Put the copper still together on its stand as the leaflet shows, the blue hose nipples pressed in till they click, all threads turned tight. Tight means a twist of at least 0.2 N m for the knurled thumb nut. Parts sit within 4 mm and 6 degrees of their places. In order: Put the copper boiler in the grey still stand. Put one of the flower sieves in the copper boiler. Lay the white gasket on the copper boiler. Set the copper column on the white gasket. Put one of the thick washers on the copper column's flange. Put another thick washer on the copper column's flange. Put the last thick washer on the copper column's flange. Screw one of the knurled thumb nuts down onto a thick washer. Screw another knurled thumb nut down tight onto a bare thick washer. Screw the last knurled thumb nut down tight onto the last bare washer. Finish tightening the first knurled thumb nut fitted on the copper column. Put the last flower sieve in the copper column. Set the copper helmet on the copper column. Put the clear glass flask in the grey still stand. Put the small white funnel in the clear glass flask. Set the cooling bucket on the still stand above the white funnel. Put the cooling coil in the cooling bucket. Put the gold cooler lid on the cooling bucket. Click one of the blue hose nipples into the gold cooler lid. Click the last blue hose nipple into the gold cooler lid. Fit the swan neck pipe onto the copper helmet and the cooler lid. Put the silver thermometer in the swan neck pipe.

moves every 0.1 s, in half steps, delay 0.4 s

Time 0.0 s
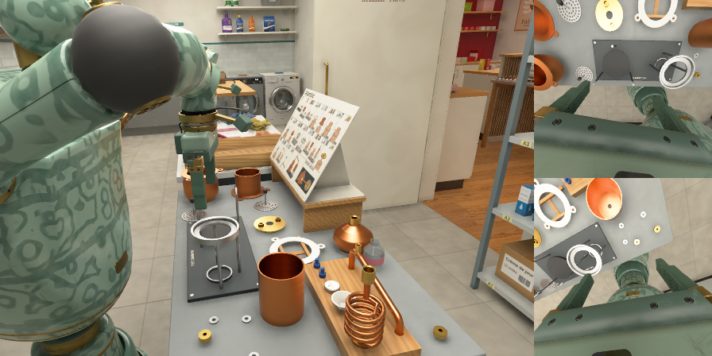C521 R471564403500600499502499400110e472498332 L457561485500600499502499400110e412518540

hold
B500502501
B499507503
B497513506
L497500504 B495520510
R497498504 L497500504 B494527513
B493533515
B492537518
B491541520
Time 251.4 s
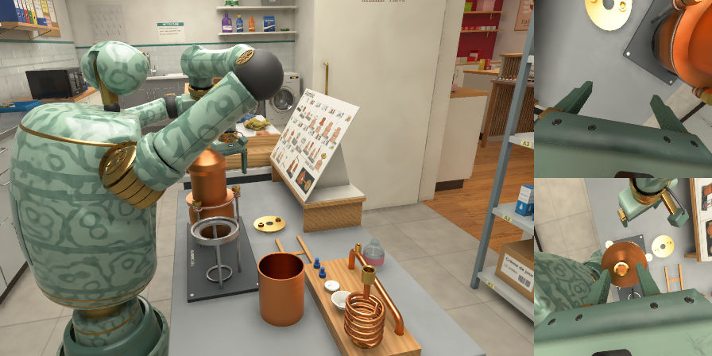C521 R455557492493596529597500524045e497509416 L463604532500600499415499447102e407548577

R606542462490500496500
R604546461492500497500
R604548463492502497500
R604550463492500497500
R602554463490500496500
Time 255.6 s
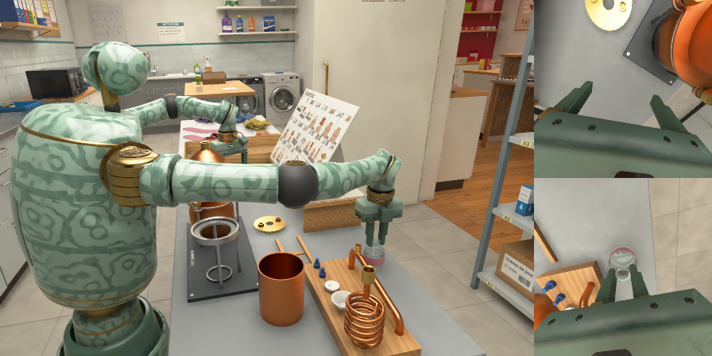C521 R570624451500600499597500523024e514561408 L463604532500600499415499447102e407548577

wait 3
R496478501
R489456506
R471436515e498460479
R449426524
R428424530
R415434534
R407440533
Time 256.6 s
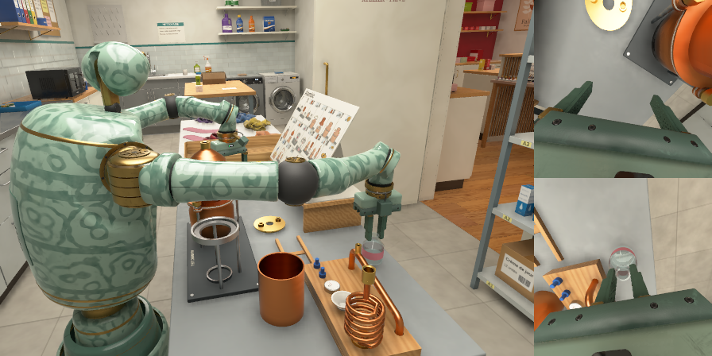C521 R569618452500600499597500523024e514559407 L463604532500600499415499447102e407548577

R403442530
R400442525
R399444519
R399446511
R397448507
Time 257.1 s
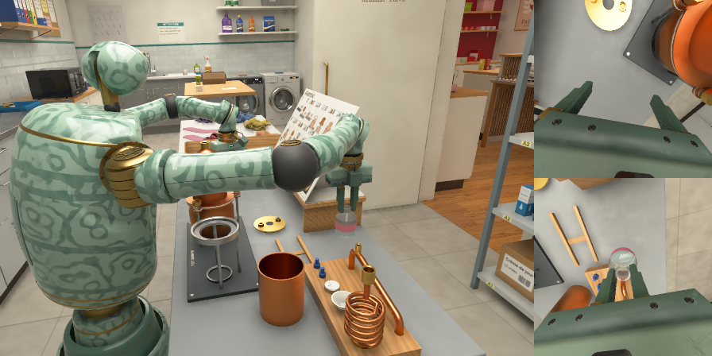C521 R549601460501600499597499523024e512548399 L463604532499600499415499447102e407548577

R398450501
R406456494
R424466491
R447478491
R472488495
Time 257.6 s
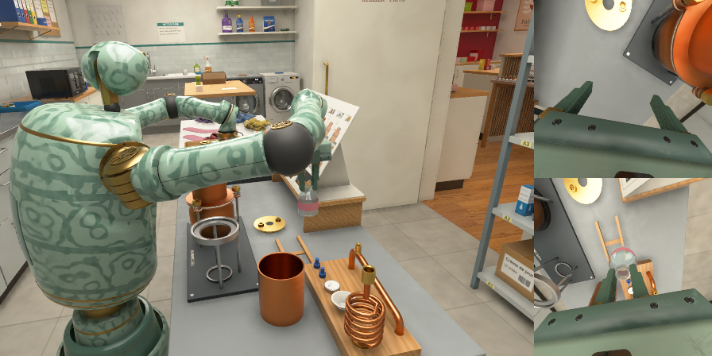C521 R524587464501600499597499523024e510538394 L463604532499600499415499447102e407548577

hold
hold
hold
hold
hold
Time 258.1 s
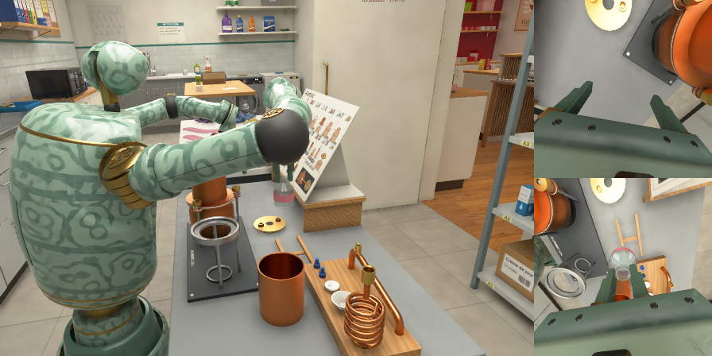C521 R510581462501600499597500523024e508532391 L463604532500600499415499447102e407548577

hold
R498500500e498494500 L500500500
Re498492502
R498500500e498490500 Le499496496
Re498490498 L498500500e497494495
R500500500e496486499 L498500500e495492493
Re496484499 Le495492491
Re496480499 L500500500e494486489
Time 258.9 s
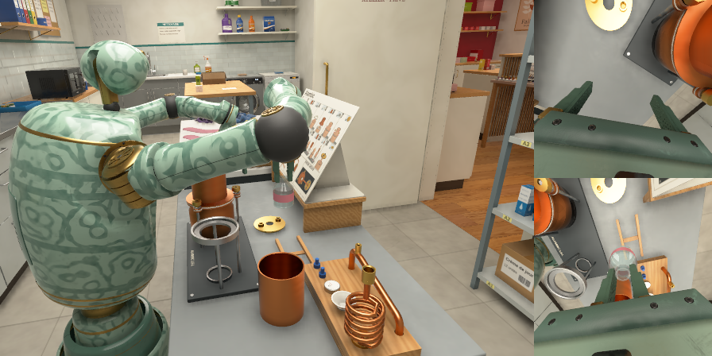C521 R510581462500600499597500523024e507531391 L463604532500600499415499447102e407548577

Re494480499 Le494486489
Re494480497 Le494488489
Re494482499 Le494488489
Re494480499 Le492486488
R498498500e494478499 Le492484486
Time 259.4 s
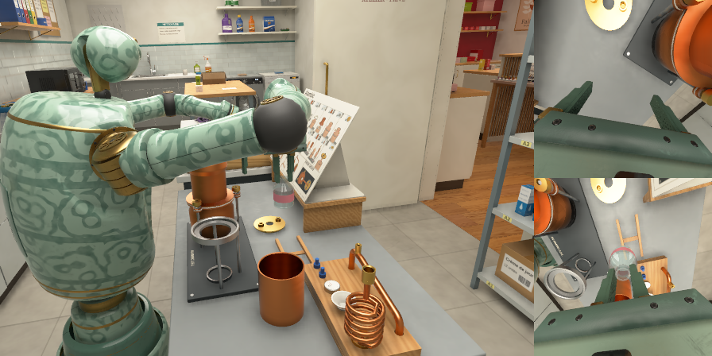C521 R510582462500600499597500523024e506527391 L464604532499600499415499447102e406545575

Re494480499 L498498500e494484489
Re496484499 Le495488491
R498498500e496488497 L498498500e497492493
Re496490497 L500496500e497492495
hold
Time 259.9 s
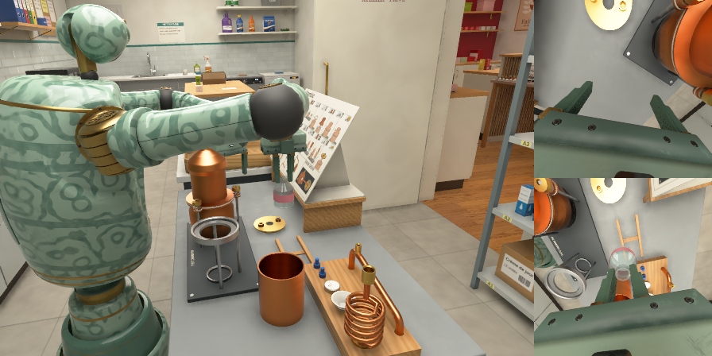C521 R510581462500600499597500523024e505522391 L463604532499600499415499447102e404542572

hold
hold
hold
hold
hold
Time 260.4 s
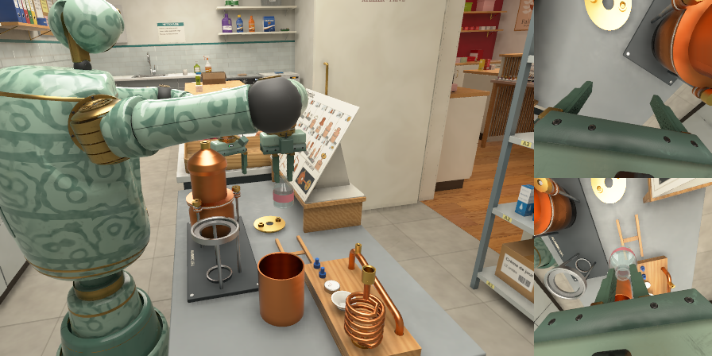C521 R509581462500600499597500523024e504519391 L463604532500600499415499447102e403539570

R499498504 L497498504 B500499499
R496498510500498500500 L493498507500498500500 B500498497
R495498515 L490498512 B499497494
R494498521502496500500 L485498516500496500500 B499496492
R491498527 L482498519500496500500 B499495490
R490498533500496500500 L479500525500494500500 B499494488
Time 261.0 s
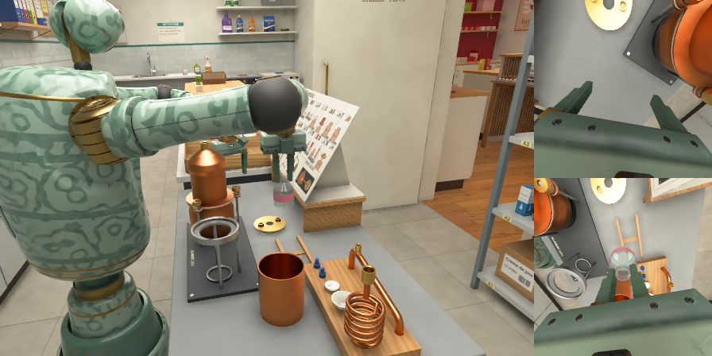C521 R510581463500600499597500523024e504519392 L463604532500600499415499447102e403539570

R489498541500494498500 L476500530500494500500 B498493485
R488498545500492498500 L472500534500494500500 B498492483
R486498548500492500500 L467498537500494500500 B498491482
R485498552502492500500 L467498541500492500500 B498490480
R484498556502492500500 L466498543500490502500 B497490479
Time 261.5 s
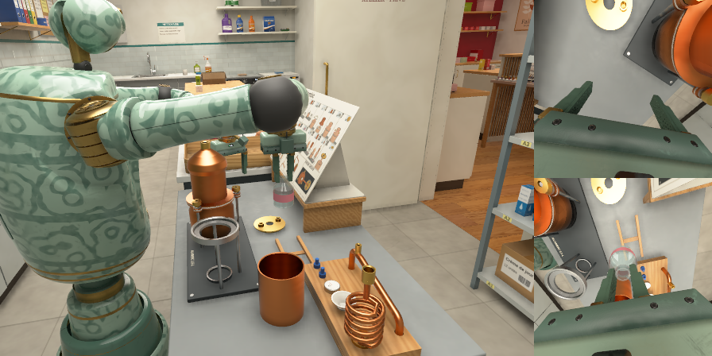C521 R510581463500600499597500523024e505519392 L463604533500600499415499447102e403539570

R484498560500492500500 L462498546500490502500 B497489477
R481498564500490500500 L459498548502492500500 B497489476
R483498564502490498500 L461500548502492500500 B497489476
R482498566502490498500 L461500550500490500500 B497488476
R481498566500490500500 L459498550500490500500 B497488476
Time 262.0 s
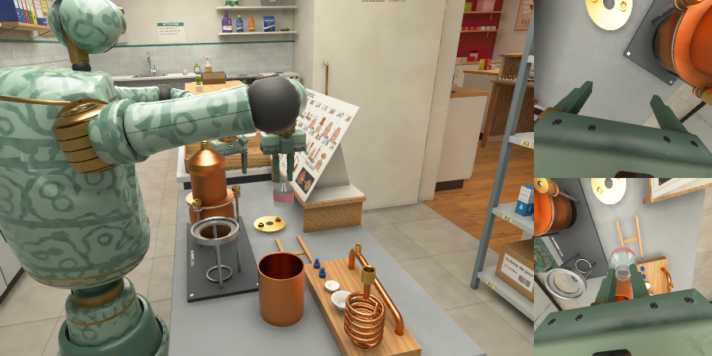C521 R510581463500600499597500523024e504518392 L463604532499600498415499447102e403539570

R481498564500490500500 L459498550500490500500 B497488475
R481498564500490500500 L459500550500490500500 B497488475
R483498564502492498500 L459500550500490500500 B497488476
R483498562502492498500 L462500546500490502500 B498489477
R484498560502490500500 L464500544500492502500 B498489478
